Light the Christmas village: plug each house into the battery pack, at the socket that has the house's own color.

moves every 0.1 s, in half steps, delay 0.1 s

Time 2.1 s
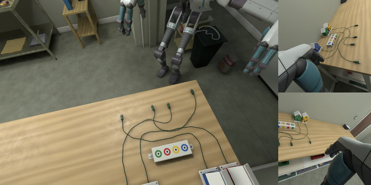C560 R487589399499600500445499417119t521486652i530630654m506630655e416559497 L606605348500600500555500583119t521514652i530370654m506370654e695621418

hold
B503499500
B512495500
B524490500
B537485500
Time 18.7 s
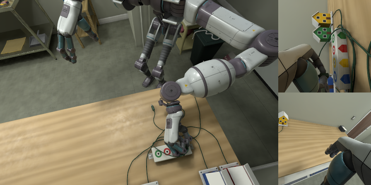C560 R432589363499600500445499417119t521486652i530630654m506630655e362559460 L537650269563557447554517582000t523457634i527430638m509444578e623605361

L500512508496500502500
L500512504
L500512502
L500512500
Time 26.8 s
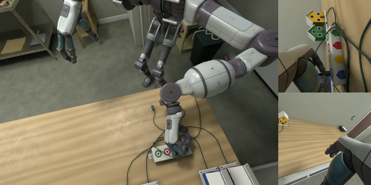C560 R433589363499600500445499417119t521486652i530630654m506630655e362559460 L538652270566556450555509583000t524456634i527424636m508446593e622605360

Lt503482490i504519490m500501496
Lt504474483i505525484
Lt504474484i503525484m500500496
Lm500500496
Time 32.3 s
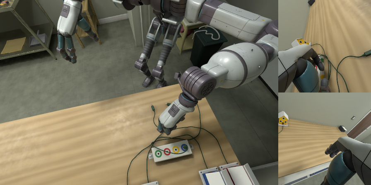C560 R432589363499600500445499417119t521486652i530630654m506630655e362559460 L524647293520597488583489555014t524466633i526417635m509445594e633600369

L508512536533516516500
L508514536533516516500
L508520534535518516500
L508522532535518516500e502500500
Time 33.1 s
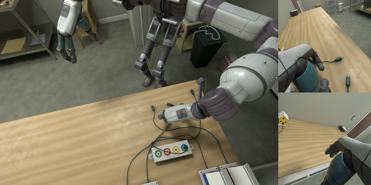C560 R432589363499600500445499417119t521486652i530630654m506630655e362559460 L525653310500595531596491527014t524466633i526417635m509445594e635600371

L499528516533518516500
L499520512531516514500
L500512506525512511500
L500506504516508507500
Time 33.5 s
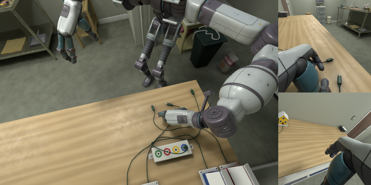C560 R432589363499600500445499417119t521486652i530630654m506630655e362559460 L525658314495585552599498514014t524466633i526417635m509445594e631603367

L500502502
hold
hold
L502500502500494500500
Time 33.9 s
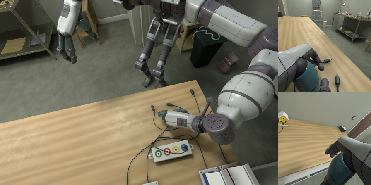C560 R433589363499600500445499417119t521486652i530630654m506630655e362559460 L525658315494581558599500510014t524466633i526417635m509445594e629605365

L506500504500488500500
L510500507500476500500
L515500511500468500500
L517500513500464500500
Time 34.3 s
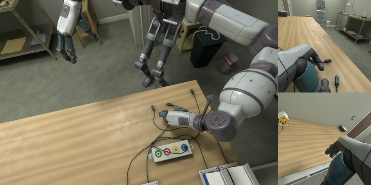C560 R432589363499600500445500417119t521486652i530630654m506630655e362559460 L526658315491581558599500516014t524466633i526417635m509445594e632604369

L517500513500464500500
L515500513500464502500
L515500513500462502500
L517500513500462500500
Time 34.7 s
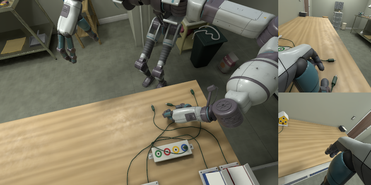C560 R433589363499600500445500417119t521486652i530630654m506630655e362559460 L528658318475581553590500543014t524466633i526417635m509445594e642601379

L517500513500464500500
L515500513498464500500
L515500513500464500500
L515500513500464500500e535486558
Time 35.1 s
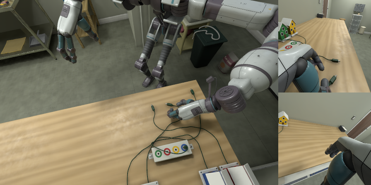C560 R433589363499600500445500417119t521486652i530630654m506630655e362559460 L531658320463581546578500562014t524466633i526417635m509445594e651597391

L515500513500464500500
L515500513498464500500
L515500515500464500500
L515500515500464500500
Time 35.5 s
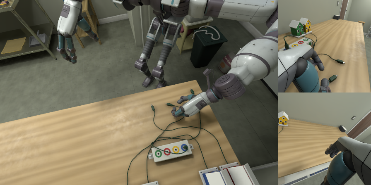C560 R433589363499600500445500417119t521486652i530630654m506630655e362559460 L534658322452581534557500582014t524466633i526417635m509445594e657593402

L513500513500464500500
L509500512500472500500
L506500508500482500500
L502500504500490500500
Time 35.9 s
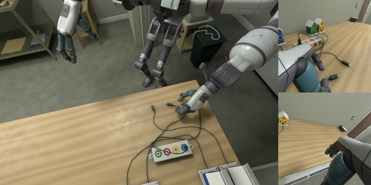C560 R433589363499600500445499417119t521486652i530630654m506630655e362559460 L536658324445581521535500594014t524466633i526417635m509445594e660586410

hold
hold
hold
L492502500500502500500
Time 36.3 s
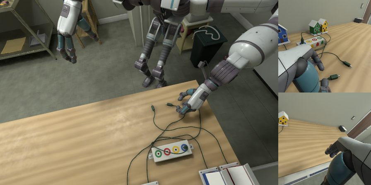C560 R433589363499600500445499417119t521486652i530630654m506630655e362559460 L536658325444581519531500595014t524466633i526417635m509445594e660585411

L484504501
L468512502500504500500
L458520502
L460532504
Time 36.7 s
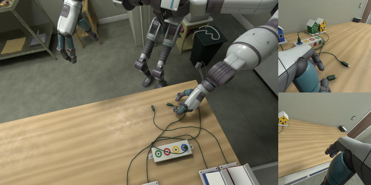C560 R433589363499600500445499417119t521486652i530630654m506630655e362559460 L533659325445581519533500595014t524466633i526417635m509445594e659586408

L472540503498502500500
L486536503
L496526500
L500512500
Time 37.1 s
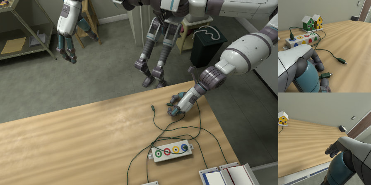C560 R432589363499600500445499417119t521486652i530630654m506630655e362559460 L527667326445581520534500594015t525466633i526417635m509445594e656589402

Lt499497501i500503501
Lt498496501i500504501
Li500504501
Li500505500
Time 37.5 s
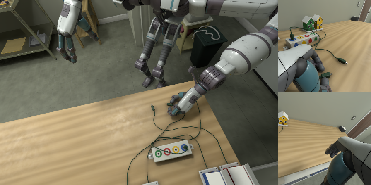C560 R433589363499600500445499417119t521486652i530630654m506630655e362559460 L527667326445581519534501594012t526464633i526420635m509445594e656589401

Li500505500
Lt498498500i500505500
Lt498497500i500505500
Li500505500
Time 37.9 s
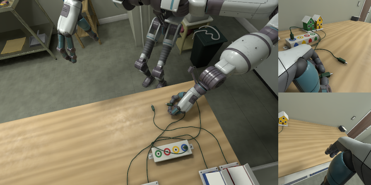C560 R433589363499600500445499417119t521486652i530630654m506630655e362559460 L527667326445581520534501594006t526462633i527426635m509445594e656589401

Lt498497501i500505501
Lt498496501i500504501
Lt498500500i500500499m500500499
Lt499497499i501502498m500500497
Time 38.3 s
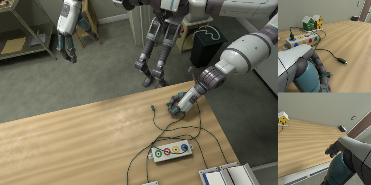C560 R433589363499600500445499417119t521486652i530630654m506630655e362559460 L527667326445581519534501594003t526461633i527430636m509445593e656589401

Lt499495498i501505497m500501496
Lt499494498m500501496
Lt499493498i501506497m500500496
Li501506498m500500496
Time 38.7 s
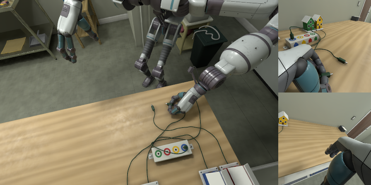C560 R433589363499600500445499417119t521486652i530630654m506630655e362559460 L527667326445581520534500594001t526460632i527431634m509446589e656589401

Lm500500496
Lm500500496
hold
Lt499486495i502512494m500499497
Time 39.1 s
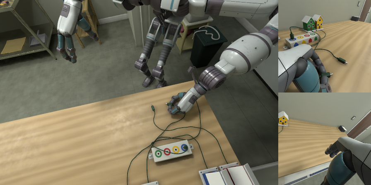C560 R433589363499600500445499417119t521486652i530630654m506630655e362559460 L527667326445581519534501594001t526460632i528431635m509446584e656589401

L500506498t501477489i504520487
L498496498498502494500t502472485i506525483m500499498
L498482496491502482500i506525482m500500498e500510498
L493466488485502473500t503471484i506527481m500500498
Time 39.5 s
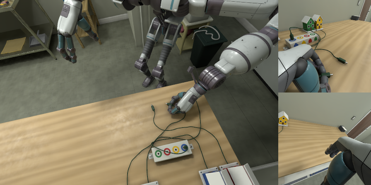C560 R433589363499600500445499417119t521486652i530630654m506630655e362559460 L527666326447583519535501594000t525458633i527431636m509444581e656589401

L491452478480500469500t504474486i506525482
L488448469478502467500t504472483i506528479
L486448459478502465500
L485454451480502465500
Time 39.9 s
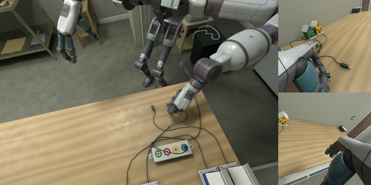C560 R432589363499600500445499417119t521486652i530630654m506630655e362559460 L526657320467594507536506593000t524458633i527430636m509445579e654592398

L483462447480500465500i506528479m500499499
L483468443478500465500
L481470443478502465500
L483474441478502465500
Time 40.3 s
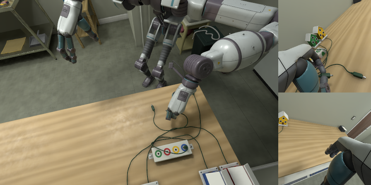C560 R433589363499600500445499417119t521486652i530630654m506630655e362559460 L524650308490599493539510592000t525458633i527431637m509444578e647597385

L485478439478502465500
L485484437478502465500
L487486437480502465500
L491490434480502465500e443520447
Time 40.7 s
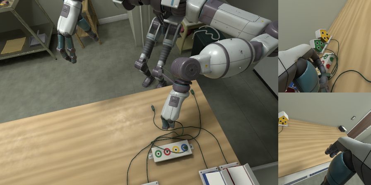C560 R433589363499600500445499417119t521486652i530630654m506630655e362559460 L522645295514597478543514589000t524458633i527431637m509444578e636603372

L493494434478502465500e445516453
L497498434478502463500e448512457
L501506436478502463500
L507510438478502465500
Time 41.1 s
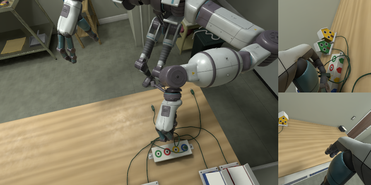C560 R432589363499600500445499417119t521486652i530630654m506630655e362559460 L521643281536586465547515587000t524458633i527431637m509444578e624607362

L513520443478502465500
L518524453478502465500t505472483
L518526467478502465500
L513522481480502469500
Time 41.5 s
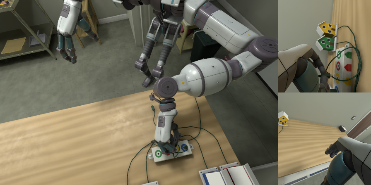C560 R433589363499600500445499417119t521486652i530630654m506630655e362559460 L525646270554569453552516584000t525458633i527431637m509444578e617610357

L508514492487502477500
L504508498491502486500t505473485i506526480
Lt504477487i505523483m500500498
Lt504481490i504520486m500499497
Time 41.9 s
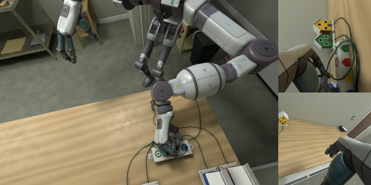C560 R432589363499600500445499417119t521486652i530630654m506630655e362559460 L527648268563557447555516582000t525458633i527431637m509444578e615612356

Lt503485493i503517489
Lt503487494i503515491m501500500
L496500500502498498500m500501501
L492500502506498496500
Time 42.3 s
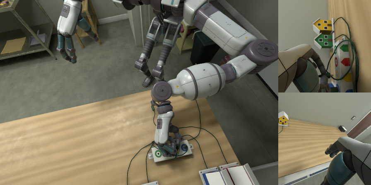C560 R432589363499600500445499417119t521486652i530630654m506630655e362559460 L527648268563557447555516582001t525458633i527431636m509443576e615612356

L486502503508500496500i503514491m500501502
L486504505504500498500e487496491
L488508507
L492510504
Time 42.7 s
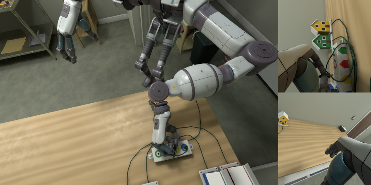C560 R432589363499600500445499417119t521486652i530630654m506630655e362559460 L524648269565557449555512583001t525458633i527431636m509444578e613612354

L498510500
L506510498
L510506497
L512502495
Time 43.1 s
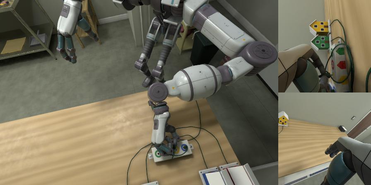C560 R432589363499600500445499417119t521486652i530630654m506630655e362559460 L524650269565557449555512583000t525458633i527431636m509444578e612613354

L512498495
L510500495
L506502496
L504506498
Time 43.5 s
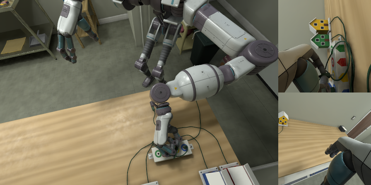C560 R433589363499600500445499417119t521486652i530630654m506630655e362559460 L527650268565557449555512583000t525458633i527431636m509444578e614613355

L502510500
L500512500
L500512500
Lt504483493i504517489
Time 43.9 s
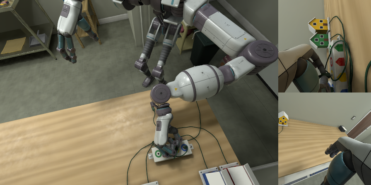C560 R433589363499600500445499417119t521486652i530630654m506630655e362559460 L527652268565557449555512583000t525458633i527431636m509444578e614613355

Lt504481491i504519487
Lt505478489i505522485
Lt505475487i506524483
Lt505473485i506526480
Lt506471484i507527479
hold
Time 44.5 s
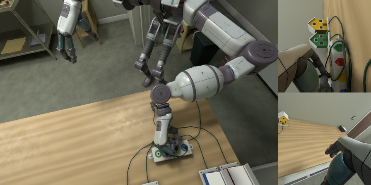C560 R432589363499600500445499417119t521486652i530630654m506630655e362559460 L527652268564557449555512583000t525458633i527431636m509444578e614613355

hold
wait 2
L500500498
L500494498
L500492498
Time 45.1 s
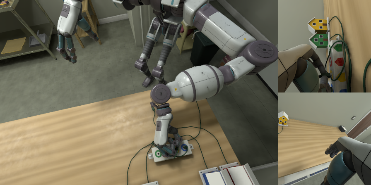C560 R433589363499600500445499417119t521486652i530630654m506630655e362559460 L527652268565557449555512583000t526458633i527431636m509444578e614613355

L500492500
L502494502500496500500
L504498504500492500500
L510500507500484500500t504473484i506526480
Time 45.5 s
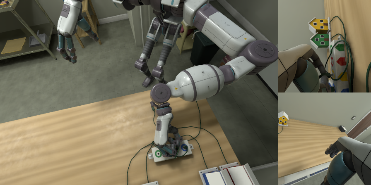C560 R433589363499600500445499417119t521486652i530630654m506630655e362559460 L527651268565557450554512583000t527458634i527431636m509444578e614613355

L517502513500478500500t502476487i505523484m500499499
L519500517500476500500t502480490i505520487m500499497
L517500517500476500500t502482491i504518488m500499498
L511500513500478500500t502479489i505520486m500500501e477500487
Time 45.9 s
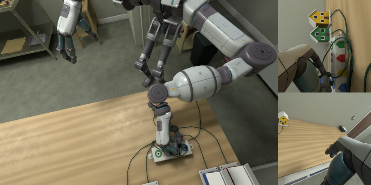C560 R432589363499600500445499417119t521486652i530630654m506630655e362559460 L530651271571557459543512590001t527458634i527431636m509443577e611614354

L504500506500482498500t502476487i505523484
L494498494t503474485i506525482
L483498485t502477487i505522484
L479498479t501481490i504519487m500500498
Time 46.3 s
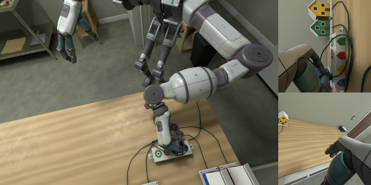C560 R432589363499600500445499417119t521486652i530630654m506630655e362559460 L532651273575557467532512594001t528458634i527431636m509443578e607614352

L479498479t499483492i504517491
L483500485t499485493i503515492m500500499
L491500490m500500501
L496504496
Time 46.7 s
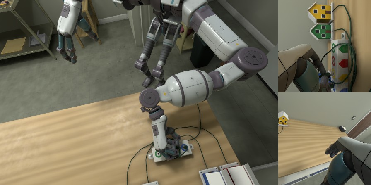C560 R432589363499600500445499417119t521486652i530630654m506630655e362559460 L528650269576557468531512594001t525458634i527431637m509443576e602615349

L498508500
L500512500
L500512500
L500510500t502482491i504519488m500501501
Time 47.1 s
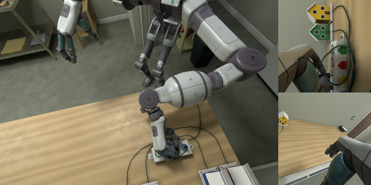C560 R433589363499600500445499417119t521486652i530630654m506630655e362559460 L527651268576557467531512594001t524458634i527431637m509443577e602616349

Lt503479489i505521486
Lt503476487i505524484
Lt504474485i506526482
Lt505471483i507528479
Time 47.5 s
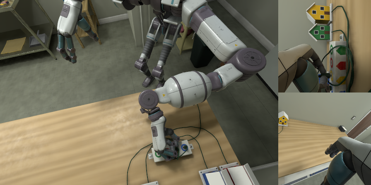C560 R432589363499600500445499417119t521486652i530630654m506630655e362559460 L527652268575557467531512594000t524458633i527430637m509444578e602616349

Lt505470482i507529478
hold
hold
hold
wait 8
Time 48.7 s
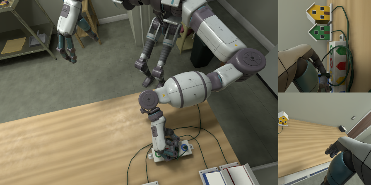C560 R432589363499600500445499417119t521486652i530630654m506630655e362559460 L527652268575557467532512594000t523457634i527430637m509444578e602616349

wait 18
L502504500500500500500
L502504502498500504500
L502504502496500506500
L504510502
L504516500
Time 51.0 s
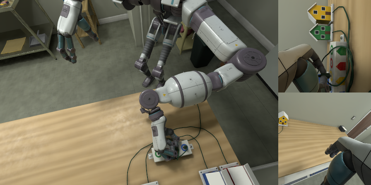C560 R432589363499600500445499417119t521486652i530630654m506630655e362559460 L527652268574558466531515594000t523457634i527430637m509444578e603617349

L502522500
L502526500
L504526500
L504526500i507530477
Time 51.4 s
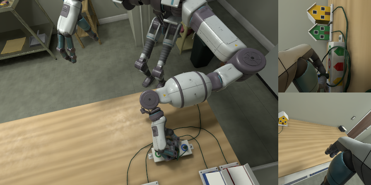C560 R432589363499600500445499417119t521486652i530630654m506630655e362559460 L527654268574559466531516594000t520457633i527430637m509444578e603617350

L504530500e504502502
L504534500e504502502
Le504502502
hold
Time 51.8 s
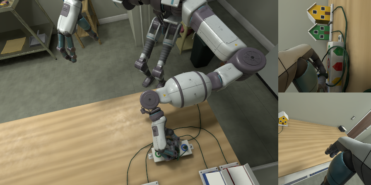C560 R432589363499600500445499417119t521486652i530630654m506630655e362559460 L527655268573559465531517594000t519456633i527430638m509444578e603617350

L506530498
hold
L504528498
L502518498
L500508500
L500502500
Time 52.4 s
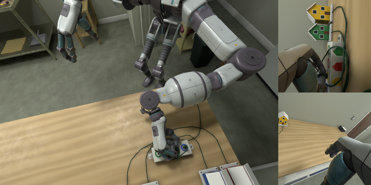C560 R433589363499600500445499417119t521486652i530630654m506630655e362559460 L527655268573559466531516594000t518456632i527430638m509444578e603617350

L500498500t510472483
Lt508480489i504521484m500501504
L500502500t506497498i501503494m500502509
Lt505509500i499489497m499501508
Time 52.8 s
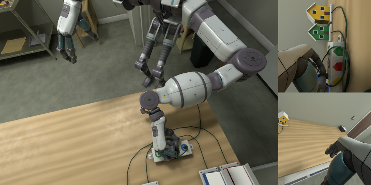C560 R432589363499600500445499417119t521486652i530630654m506630655e362559460 L527654268574559466531515594000t520456633i528430637m509445581e603617350

Lt505511501i498487498m499500508
Lt502511501i497487500m500499507
Lt500504500i498491500
hold
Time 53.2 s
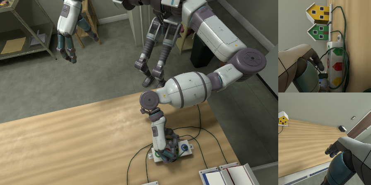C560 R432589363499600500445499417119t521486652i530630654m506630655e362559460 L527655268574558466531515594016t525467633i526417634m509446591e603617350

Lt500499500
Li499498501
Li499499501
L498500500i499500501
L496500502i500501501
L492498502i500502500
L486496505502502502500i500502500
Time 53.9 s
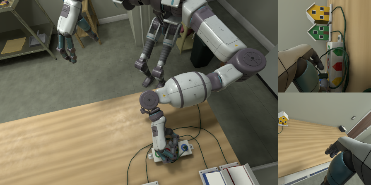C560 R433589363499600500445499417119t521486652i530630654m506630655e362559460 L526655269574558466531515594017t524467633i525415635m509445593e602617349

L476494507506506506500
L471490512515510511500
L469486514521514517500
L471484516525518521500
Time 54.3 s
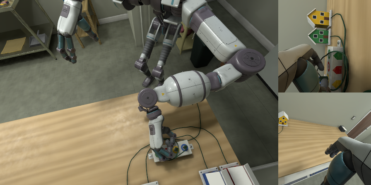C560 R432589363499600500445499417119t521486652i530630654m506630655e362559460 L522654270570563466534512593015t524467633i526417635m509445593e602617349

L473482519527520523500i500501500e522478509
L475482521529520524500
L477480523529518524500
L479482527529518524500
